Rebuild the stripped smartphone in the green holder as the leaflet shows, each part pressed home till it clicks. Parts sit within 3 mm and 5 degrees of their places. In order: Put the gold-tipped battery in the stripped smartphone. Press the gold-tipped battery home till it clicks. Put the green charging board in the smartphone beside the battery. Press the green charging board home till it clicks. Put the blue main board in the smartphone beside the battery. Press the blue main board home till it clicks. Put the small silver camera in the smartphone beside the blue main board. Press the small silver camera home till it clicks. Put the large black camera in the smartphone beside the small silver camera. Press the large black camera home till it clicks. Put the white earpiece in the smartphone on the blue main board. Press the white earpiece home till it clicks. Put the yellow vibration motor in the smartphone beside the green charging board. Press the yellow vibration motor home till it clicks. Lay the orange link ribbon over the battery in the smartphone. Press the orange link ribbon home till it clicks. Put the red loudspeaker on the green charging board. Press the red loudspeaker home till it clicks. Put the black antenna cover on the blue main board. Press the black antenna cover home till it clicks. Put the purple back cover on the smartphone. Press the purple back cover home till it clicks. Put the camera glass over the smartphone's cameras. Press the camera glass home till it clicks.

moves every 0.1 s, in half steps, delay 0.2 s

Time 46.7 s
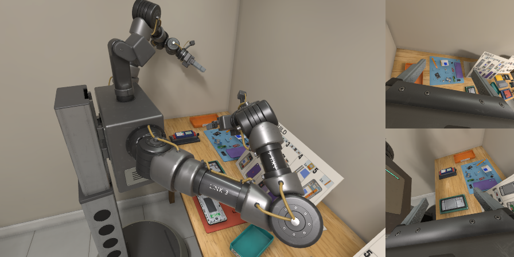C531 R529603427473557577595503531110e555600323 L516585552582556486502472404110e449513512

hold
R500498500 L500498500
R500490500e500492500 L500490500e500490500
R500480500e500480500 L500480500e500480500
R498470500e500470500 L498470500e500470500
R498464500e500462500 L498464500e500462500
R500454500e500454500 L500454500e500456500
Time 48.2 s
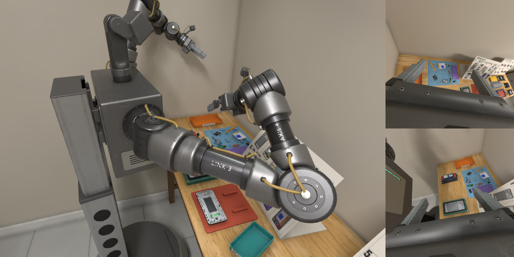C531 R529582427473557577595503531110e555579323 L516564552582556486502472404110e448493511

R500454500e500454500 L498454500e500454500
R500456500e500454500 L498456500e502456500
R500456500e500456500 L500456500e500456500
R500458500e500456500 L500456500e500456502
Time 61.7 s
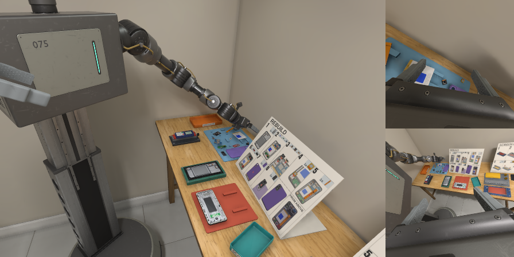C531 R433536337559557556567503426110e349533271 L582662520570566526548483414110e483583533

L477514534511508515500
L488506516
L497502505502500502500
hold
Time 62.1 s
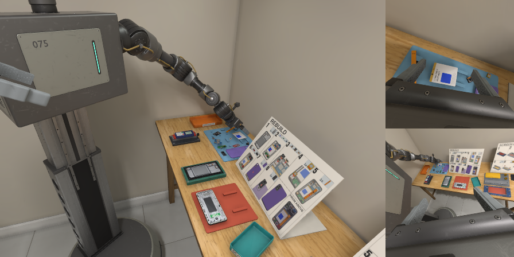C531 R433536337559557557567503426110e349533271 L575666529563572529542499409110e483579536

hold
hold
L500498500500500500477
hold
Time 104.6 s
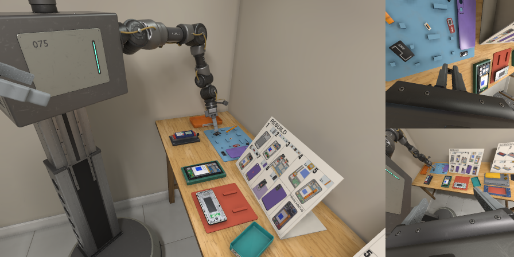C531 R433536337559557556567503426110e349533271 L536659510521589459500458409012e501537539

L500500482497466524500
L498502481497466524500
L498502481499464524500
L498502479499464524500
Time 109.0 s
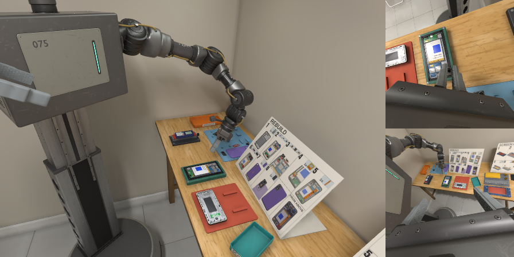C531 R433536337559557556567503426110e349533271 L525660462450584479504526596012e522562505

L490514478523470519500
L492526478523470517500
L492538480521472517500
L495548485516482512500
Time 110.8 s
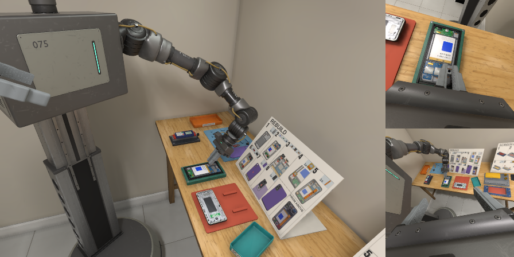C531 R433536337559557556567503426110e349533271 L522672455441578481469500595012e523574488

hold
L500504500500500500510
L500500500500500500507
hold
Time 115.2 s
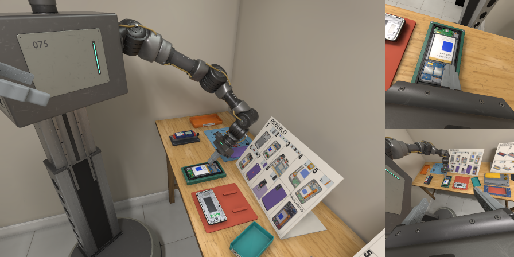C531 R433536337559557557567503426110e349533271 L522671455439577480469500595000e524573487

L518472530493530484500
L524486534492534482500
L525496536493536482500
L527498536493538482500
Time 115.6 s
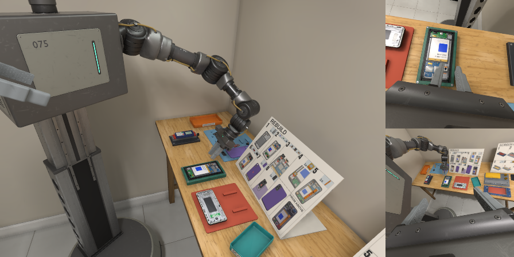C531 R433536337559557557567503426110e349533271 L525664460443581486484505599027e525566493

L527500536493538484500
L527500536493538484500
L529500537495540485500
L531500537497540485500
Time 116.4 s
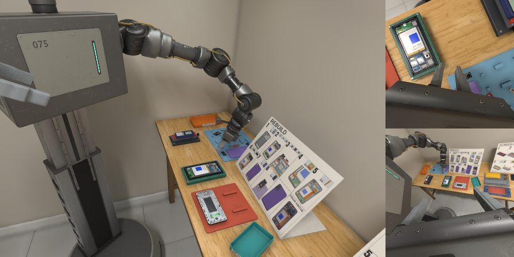C531 R433536337559557556567503426110e349533271 L536663474459591505537511592027e526560496

L533502536500542490500
L533502536500542490500
L535502536502540490500e504486499
L537502536502540490500
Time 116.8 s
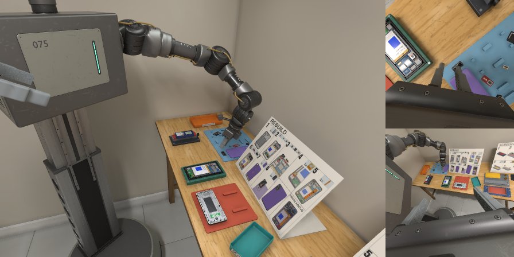C531 R433536337559557556567503426110e349533271 L542664481469594515561508579027e527558496

L538502534504542493500
L538502532504542493500
L538500532506542493500
L538500534506540493500
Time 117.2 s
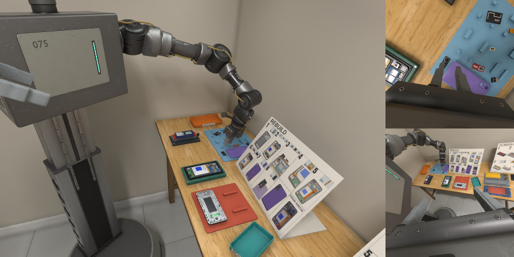C531 R433536337559557556567503426110e349533271 L550664488480595524581503559027e528556496

L540500533507540495500
L540498533507542495500
L541498529509542496500
L539498531509540496500
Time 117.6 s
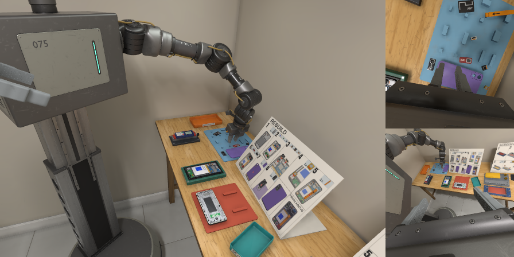C531 R433536337559557556567503426110e349533271 L557664495491594531594498534027e528555496

L541498529511540496500
L541498529511540496500
L542498525513540499500
L541498527513540499500
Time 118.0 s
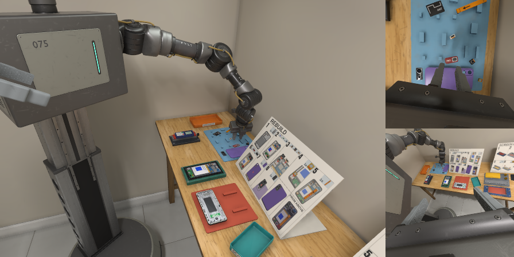C531 R433536337559557556567503426110e349533271 L565664501502592538600494507027e528555495

L544500523515540499500e503500486
L542500525515540499500e505502487
L542500523516540499500e500506492
L540502523516538499500e496512497
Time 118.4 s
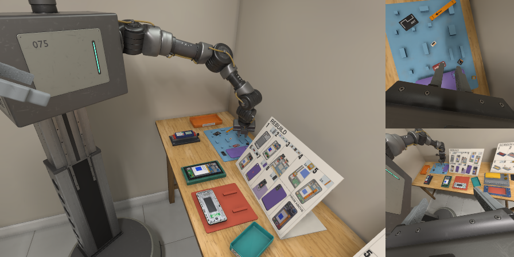C531 R433536337559557556567503426110e349533271 L573664506514589544598495479027e529555493

L541516521516538499500
L537532518515534499500
L524544513510524500500e488548481
L511544504
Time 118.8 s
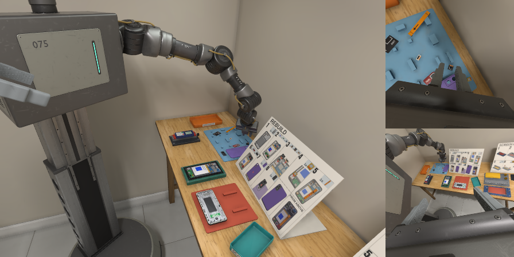C531 R433536337559557556567503426110e349533271 L581666510526584548589499454027e528560490

L502530502
hold
hold
L500500500
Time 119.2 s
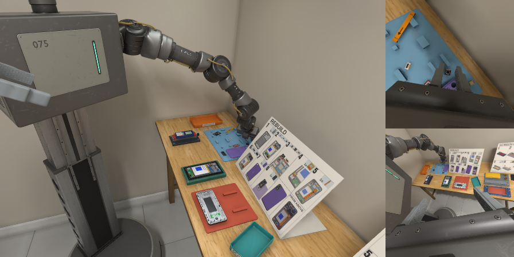C531 R433536337559557556567503426110e349533271 L584673511530582549585500448027e526567487

hold
hold
hold
L500510500
L498522500
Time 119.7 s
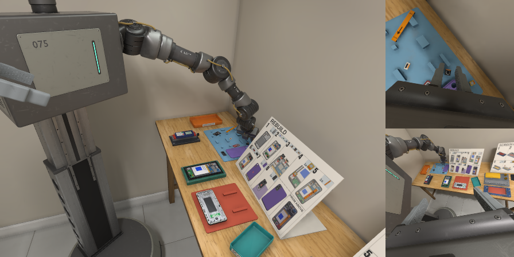C531 R433536337559557556567503426110e349533271 L584673511530582549585500448027e526567487

L498530500
L500526500
L500518498
hold
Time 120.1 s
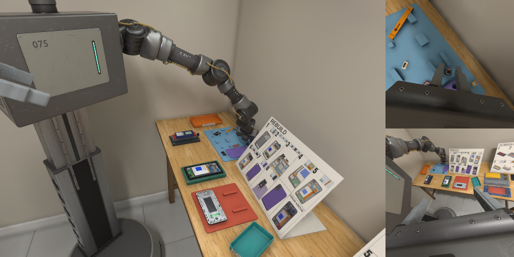C531 R433536337559557556567503426110e349533271 L584677511530582549585500448027e525572484

hold
hold
L500498500500500500495
hold
hold
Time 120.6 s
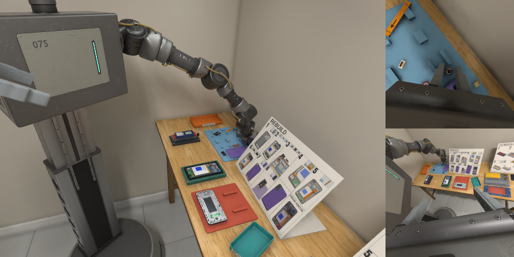C531 R433536337559557556567503426110e349533271 L584678511530582549585500448027e524573483

hold
L498500500500500500495
L498500500500500500495
L500500500500500500495
L500500500500500500495
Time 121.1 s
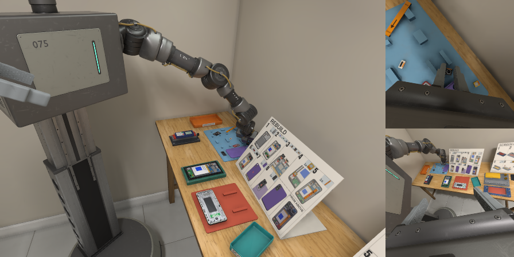C531 R433536337559557556567503426110e349533271 L583678511530582549585500448017e525573483

L500500500
hold
L500500500500500500495
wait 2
L500480500
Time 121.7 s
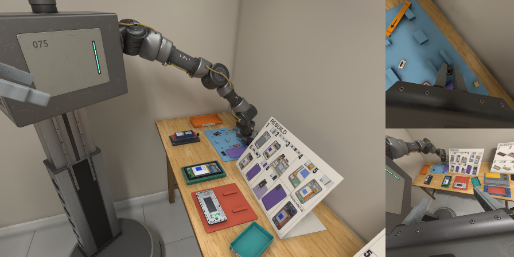C531 R433536337559557556567503426110e349533271 L584678511530582549585500448015e525573483

L500458500
L496438499498494500500
L489436496496488499500
L478446487490478498500
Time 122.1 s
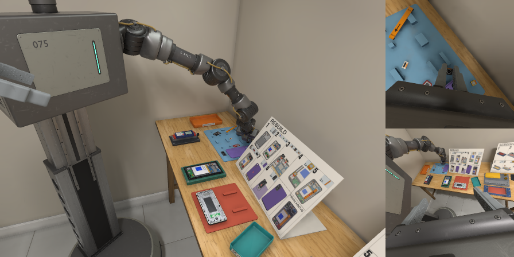C531 R433536337559557557567503426110e349533271 L583672511529582549586500449015e527566488

L467462481486470499500
L462480478482464498500
L460492475482462498500
L460500475484460501500
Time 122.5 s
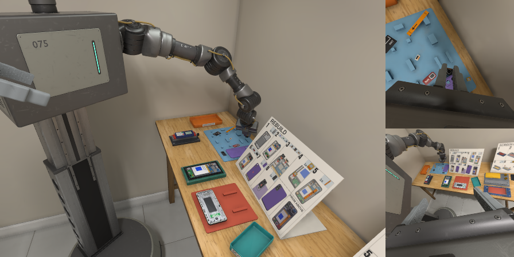C531 R433536337559557557567503426110e349533271 L578664507522586546594495465015e527558495

L461502473485460501500
L461500473485460501500
L459500473486460499500e501494504
L461500473488458500500
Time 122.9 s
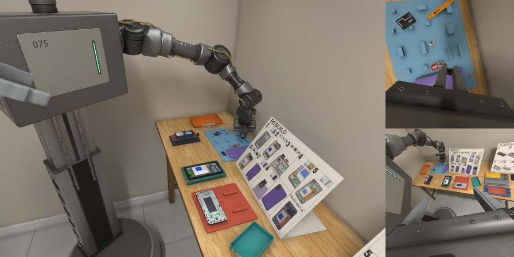C531 R433536337559557556567503426110e349533271 L570664502511590541599492492015e527557497

L461500471487458501500
L461500469487458501500
L461500469489460502500
L461502469491460502500
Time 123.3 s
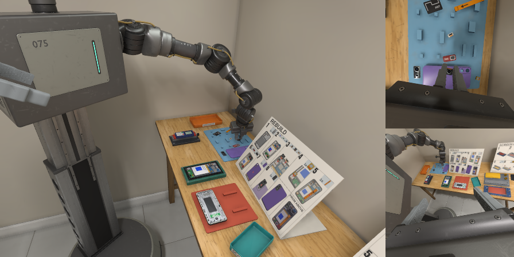C531 R433536337559557557567503426110e348533271 L563664497500594535597492521015e527556498

L462502468491458504500
L462500466491458504500
L462500466493458505500
L464500466493458505500
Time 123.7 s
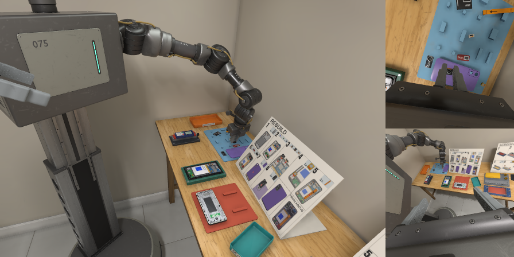C531 R433536337559557557567503426110e348533271 L555664490489596528588496547015e526557498

L464500466494458507500
L464500466494458507500
L465500464496458507500
L467498464496458507500
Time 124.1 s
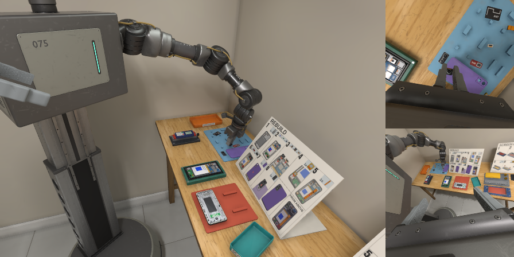C531 R433536337559557556567503426110e348533271 L548664484479596519571501570015e526559498

L467498464498458510500
L466500466498458510500
L469500465500458510500
L470500465500458510500e501504496
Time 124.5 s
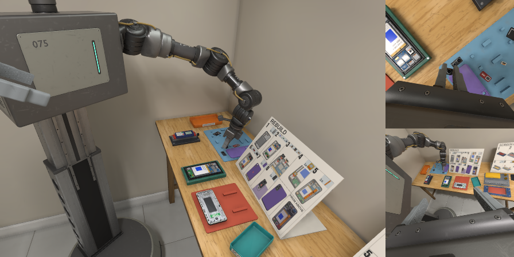C531 R433536337559557556567503426110e348533271 L542664477470595511548506587015e525561498

L471498463501458513500e504498491
L470498465501460513500e504500493
L470498465503460515500
L472500466503460515500
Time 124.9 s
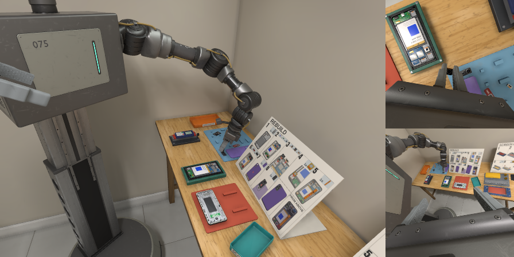C531 R433536337559557556567503426110e349533271 L536664470461592501521508597015e525561497

L474500466503460515500
L474500466505460515500
L474502466505460515500
L474514466507462518500
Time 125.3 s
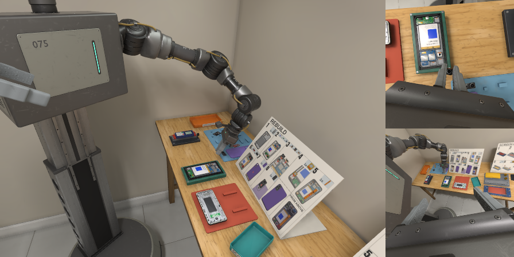C531 R433536337559557557567503426110e349533271 L531664463453588492493506600015e525564496

L478526469505466515500
L486538477504476511500
L494542489
L498530498500496502500
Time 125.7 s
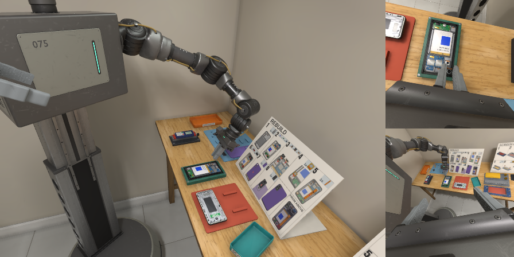C531 R433536337559557556567503426110e349533271 L527668457447583483471500596015e524570492

L498514500
hold
hold
hold
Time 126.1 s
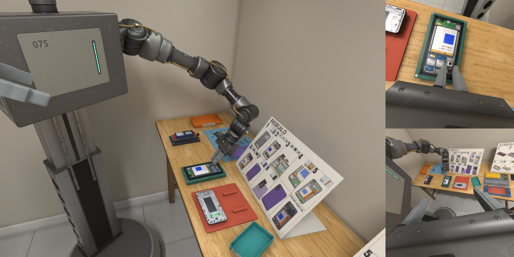C531 R433536337559557556567503426110e349533271 L527672457446582482469500595015e523573489

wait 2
L502506500
L502512500500500502500
hold
L500504500500500500510
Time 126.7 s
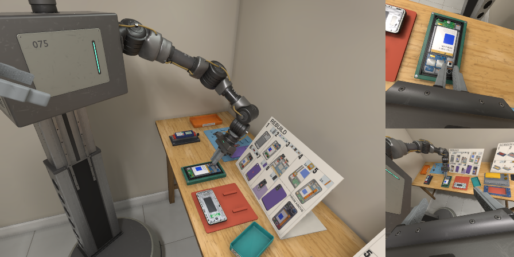C531 R433536337559557556567503426110e349533271 L527673457446582482469500595015e523574488

L500500500500500500507
hold
hold
hold
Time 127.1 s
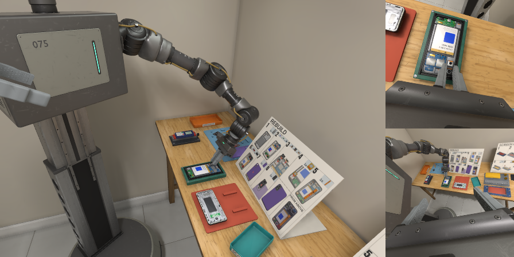C531 R433536337559557557567503426110e349533271 L527673457446582482469500595022e523574487

L500492500
L498486500
L500486502
L500494502
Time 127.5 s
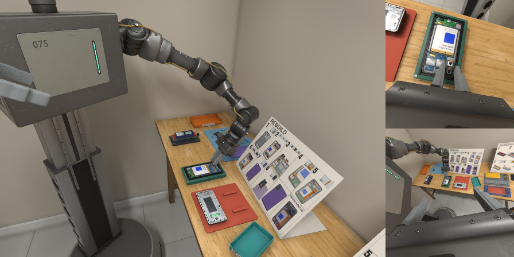C531 R433536337559557557567503426110e349533271 L527672457446582482469500595022e523573488

hold
hold
hold
L498500500500500500478
hold
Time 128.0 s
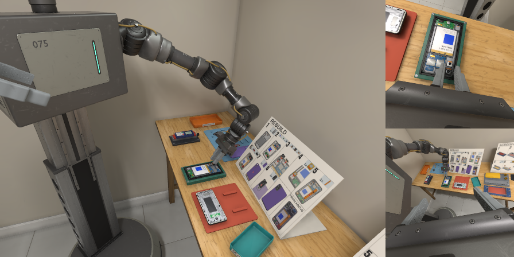C531 R433536337559557556567503426110e349533271 L527672457446582482469500595022e523573488

hold
hold
hold
hold
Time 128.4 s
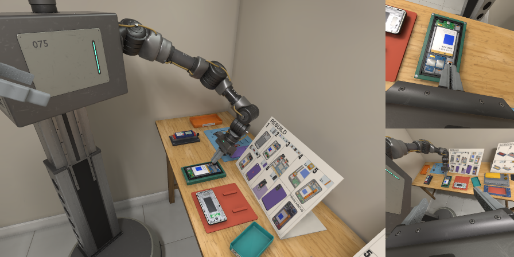C531 R433536337559557556567503426110e349533271 L527671457446582482469500595000e523573489

L500502500
L498510498
L496516497
L496520499
L498520500
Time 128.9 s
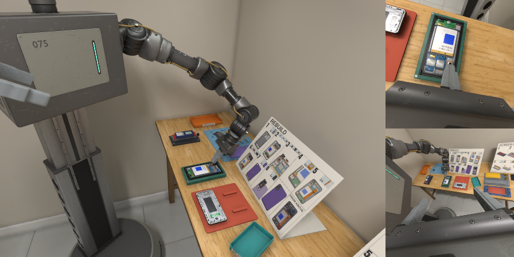C531 R433536337559557556567503426110e349533271 L526673456445582482469500595000e523574487

hold
L498520500502500500500
hold
hold
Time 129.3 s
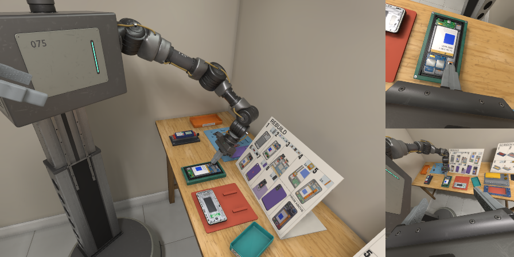C531 R432536337559557557567503426110e348533271 L526673456445582482469500595000e523574486

L498510500
L500500500
L500492500
L502488500
